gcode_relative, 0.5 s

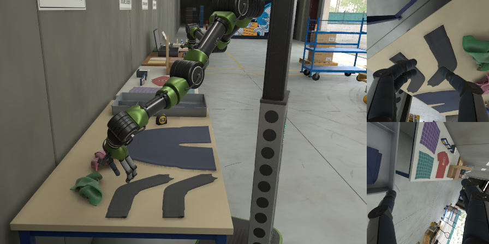R 617 -766 1229, 43 -66 -62, 46 -43 78, 126, tips 0 -75 146, 12 74 147, -12 74 147. L 326 722 987, -7 -25 -97, 97 -26 -1, 44, tips 0 31 145, 12 -30 147, -12 -30 147. Base. Camera -242 1648 1556, 33 -89 -32, -94 -35 2

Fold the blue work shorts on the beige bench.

T1 G91 G1 X17.1 Y32.7 Z-0.8 A-2.6 B-4.1 C-2.7 S126.1
T2 G91 G1 X-0.1 Y0.3 Z-0.2 A0.0 B0.0 C0.0 S44.2
